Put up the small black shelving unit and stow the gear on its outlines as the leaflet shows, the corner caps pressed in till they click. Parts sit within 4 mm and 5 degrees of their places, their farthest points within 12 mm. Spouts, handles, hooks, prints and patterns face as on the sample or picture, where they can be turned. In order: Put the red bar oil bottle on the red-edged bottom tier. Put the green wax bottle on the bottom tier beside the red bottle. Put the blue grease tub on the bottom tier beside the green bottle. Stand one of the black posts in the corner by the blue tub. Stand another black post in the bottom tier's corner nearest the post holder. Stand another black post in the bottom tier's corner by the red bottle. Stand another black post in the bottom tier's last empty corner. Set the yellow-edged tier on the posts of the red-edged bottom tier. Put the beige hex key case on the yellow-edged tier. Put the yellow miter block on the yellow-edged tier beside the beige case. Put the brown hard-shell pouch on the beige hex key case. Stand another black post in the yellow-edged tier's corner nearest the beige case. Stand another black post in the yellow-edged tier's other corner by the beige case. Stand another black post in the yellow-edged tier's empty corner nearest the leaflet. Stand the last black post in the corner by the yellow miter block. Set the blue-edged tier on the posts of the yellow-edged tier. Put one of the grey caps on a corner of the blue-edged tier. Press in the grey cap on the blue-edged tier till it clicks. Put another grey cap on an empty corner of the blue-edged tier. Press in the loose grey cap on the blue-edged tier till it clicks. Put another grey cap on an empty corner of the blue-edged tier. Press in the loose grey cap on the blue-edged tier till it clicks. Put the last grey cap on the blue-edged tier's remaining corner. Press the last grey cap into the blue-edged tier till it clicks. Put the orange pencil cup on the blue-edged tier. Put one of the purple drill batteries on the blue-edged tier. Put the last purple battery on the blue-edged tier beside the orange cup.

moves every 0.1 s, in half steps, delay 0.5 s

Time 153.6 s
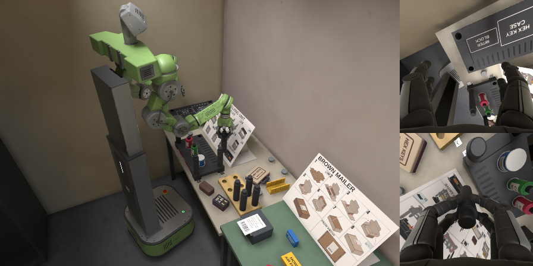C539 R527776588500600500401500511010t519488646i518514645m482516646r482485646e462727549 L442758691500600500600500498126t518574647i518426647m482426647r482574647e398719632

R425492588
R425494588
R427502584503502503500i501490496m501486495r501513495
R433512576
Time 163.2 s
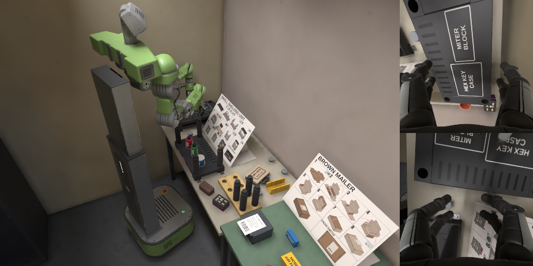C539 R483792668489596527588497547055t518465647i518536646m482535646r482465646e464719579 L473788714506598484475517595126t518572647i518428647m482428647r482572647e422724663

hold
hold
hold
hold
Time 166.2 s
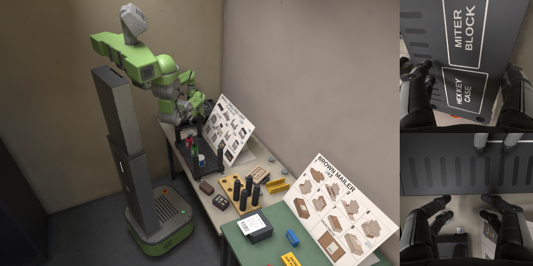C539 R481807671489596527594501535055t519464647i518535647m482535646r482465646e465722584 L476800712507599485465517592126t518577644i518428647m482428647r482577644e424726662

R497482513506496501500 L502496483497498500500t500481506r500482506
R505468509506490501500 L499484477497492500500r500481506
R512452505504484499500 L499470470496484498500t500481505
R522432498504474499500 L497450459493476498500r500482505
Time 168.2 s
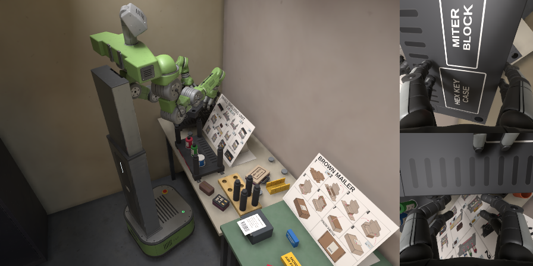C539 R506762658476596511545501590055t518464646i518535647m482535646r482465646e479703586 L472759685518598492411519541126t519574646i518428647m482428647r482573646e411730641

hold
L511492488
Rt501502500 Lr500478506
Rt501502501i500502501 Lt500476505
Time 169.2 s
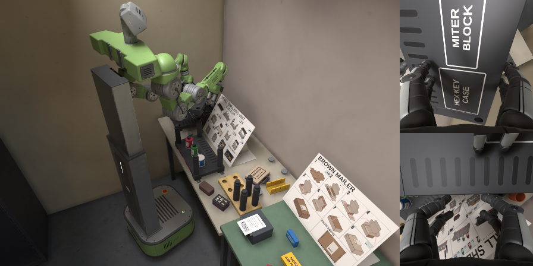C539 R510755657475596507533502594055t518465647i518536647m482535646r482465646e482700588 L473753680518598493407519530126t518573646i518428647m482428647r482573646e409725638

Rt501501500 Lt500475505 B495493502
Lr500477505 B495492502
B494492502
Lt501474505 B494492502
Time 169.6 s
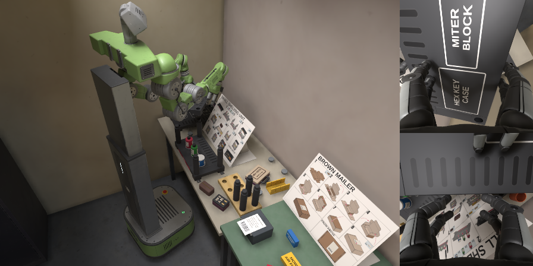C539 R510755656475597507533502595054t518465647i518535647m482535646r482465646e482700587 L473753679518598493407519530126t518573646i518428647m482428647r482572647e409725636

Rt501501499 B494491502
B494491502
Ri500502500 B493491502
B494492502
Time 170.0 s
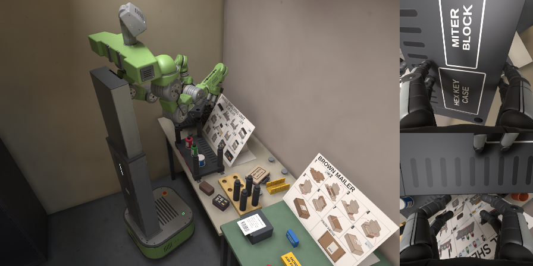C539 R509755653475597507532502595055t518465647i518535647m482535646r482465646e483700584 L472753675518598494406519530126t518573646i518428647m482428647r482572647e409725633

Rt501501500 B494492502
B495493502
Lt500474506 B495493502
B496494501
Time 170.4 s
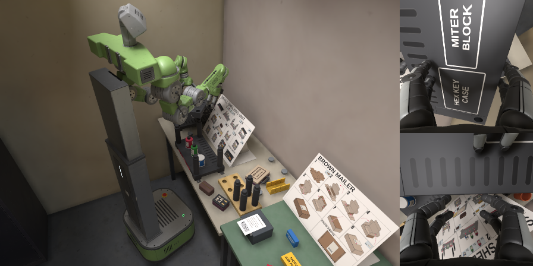C539 R509755649475597507532502595055t519465646i518535647m482535646r482465646e483700580 L472753671518598494406519529126t519572646i518428647m482428647r482572647e409725629

B497495501
Lt500474505 B498497501
B499498501
Rt501501501
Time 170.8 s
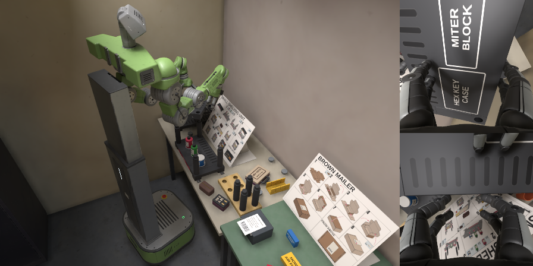C539 R509755646475597506531502595055t518465646i518535646m482535646r482465646e483700577 L471753667518598494406519529126t519572646i518428647m482428647r482572647e409725625

Ri500502501
B499499500
Lr500478505 B498497501
B497496501
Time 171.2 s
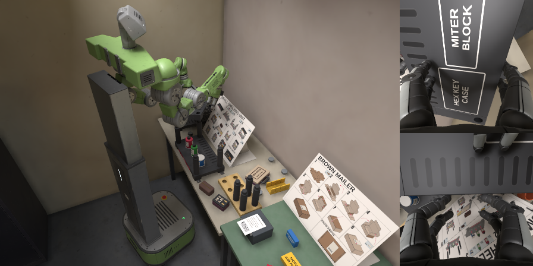C539 R509755644475597507531502595055t518464646i518535646m482535646r482465646e483700575 L471753665518598494406519528126t518572647i518428647m482428647r482572647e409725622

B496495501
Rt501500499 Lt501475504 B495494501
B495493502
B495493502
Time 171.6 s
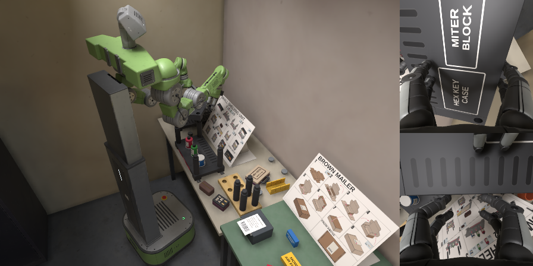C539 R509755644475597506531502595055t518465647i518535647m482535646r482465646e483700574 L471753665518598494406519528126t518572647i518428647m482428647r482572647e409725622

B495492502
B494491502
Lt500476505r500479505 B494491502
B493491502
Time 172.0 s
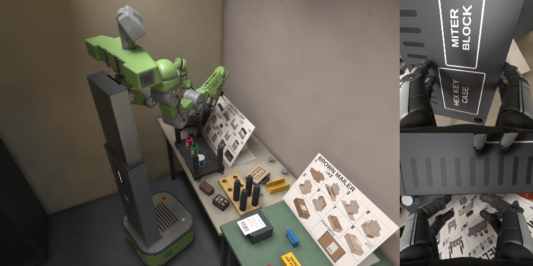C539 R509755641475597506530502595055t518465647i518535647m482535646r482465646e483700572 L471753663518598494406519528126t518572647i518428647m482428647r482572647e409725619

B494491502
B494491502
B494492502
Ri500503500 B494492502
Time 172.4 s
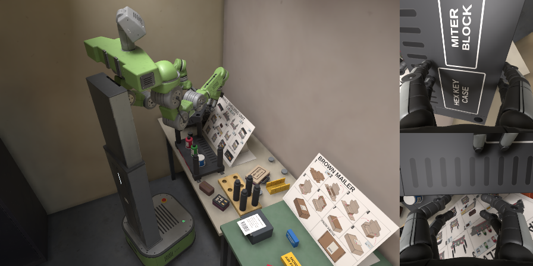C539 R509755638475597506530502595055t518464646i518535647m482535646r482465646e483700569 L471753659518598494406519527126t519572647i518428647m482428647r482572647e409725615

Rt501501501 Lt500476505 B494492502
B495493502
B495494502
B496494502
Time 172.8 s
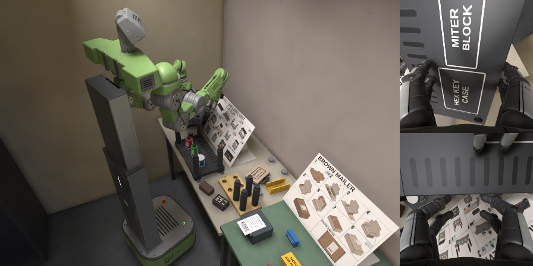C539 R509755634475597506529502596055t519464646i518535647m482535646r482465646e484700564 L471753655518598494406519527126t518572647i518428647m482428647r482572647e409725611

B497495501
B498497501
Ri500503501 Lt501477505 B499498500
hold
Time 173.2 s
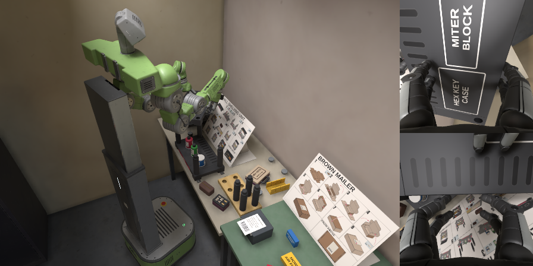C539 R508755630474597506529502596055t519465647i518535646m482535646r482465646e484700561 L470753651518598494405519526126t518572647i518428647m482428647r482572647e409725607

B499499500
Rt500500499 B498497501
B496495501
B495493502
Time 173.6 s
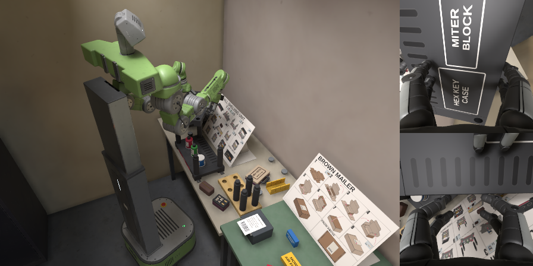C539 R508755629474596506528502596055t519465647i518536646m482535646r482465646e484700559 L470753649518598494405519526126t518572647i518428647m482428647r482572647e409725605

Lr500478505 B494493502
Rt501499500i500502500 B495493502
B496494501
hold
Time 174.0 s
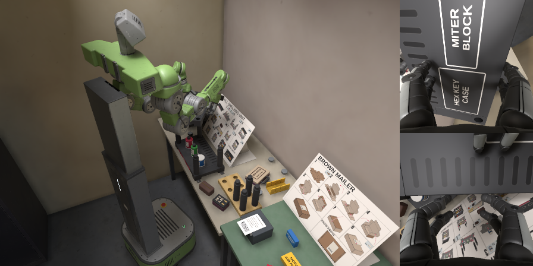C539 R508755628474597505528502596055t518465647i518536647m482535646r482465646e484700558 L470753649518598494405519526126t519573646i518428647m482428647r482572647e409725604

hold
Rt501500501
hold
hold
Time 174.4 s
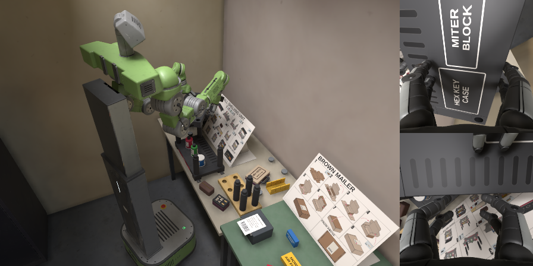C539 R508755624474597506528502596055t518465646i518536647m482535646r482465646e484700555 L470753645518598494405519525126t519573646i518428647m482428647r482572646e409725600

hold
Ri500503501
Lt500477506
hold
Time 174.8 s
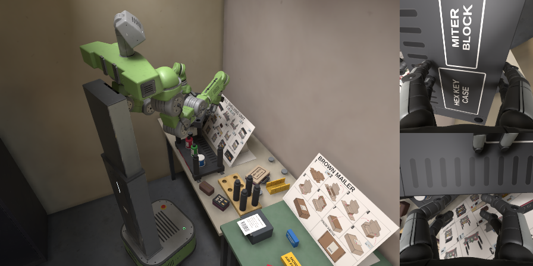C539 R508755624474596506528502596055t518464646i518535646m482535646r482465646e485700554 L470753645518598494405519525126t519573646i518428647m482428647r482572646e409725599

Lr500477505
hold
hold
hold
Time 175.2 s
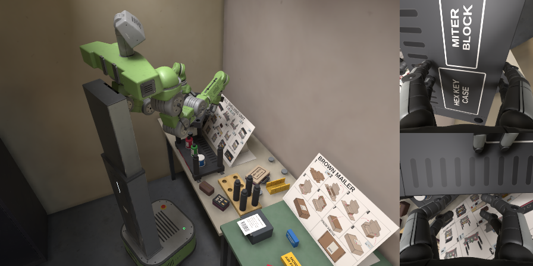C539 R508755624474597506528502596055t518465647i518535647m482535646r482465646e485700554 L470753645518598494405519525126t519573646i518428647m482428647r482572646e409725599

R486492496503488503500 L513488471498494494500t500477505
R493488485503480503500e500498503 L515484452496486495500e495500481
R500490474501472504500e507494499 L517488429496476495500
R503496466501464504500t502499499 L520492414496470495500
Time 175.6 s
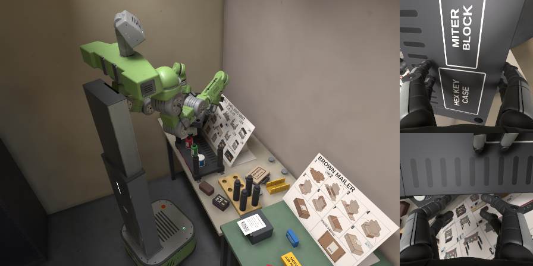C539 R508755624474597506528502596055t518465647i518535647m482535646r482465646e485700554 L470753645518598494405519525126t518573647i518428647m482428647r482572647e409725599

R504502461500460503500 L522498401496466495500
R505502459500458503500 L525496399496464495500t501476505
R503504456498458504500 L526498396496464495500t501476505
R500504456498458504500 L527494397496464495500r500476505
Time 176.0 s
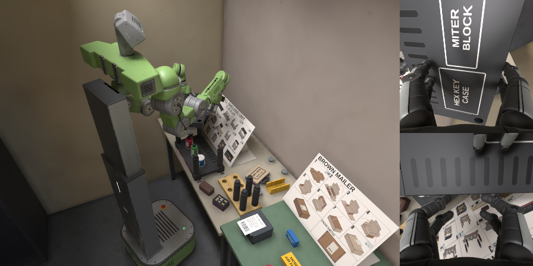C539 R510754622474597504522502598055t518465647i518536647m482535646r482465646e485699554 L470752640519598495404520519126t518573647i518428647m482428647r482572646e408725597

R497506453498458504500t500500501 L528494396496464495500
R498508447498458504500i500504500 L530494395496462495500t500475505r500475506
R495514447495460504500 L531500396496464495500t500474505r500474506
R492524450495462504500t501501500i500504500 L530508408496466495500r500473506
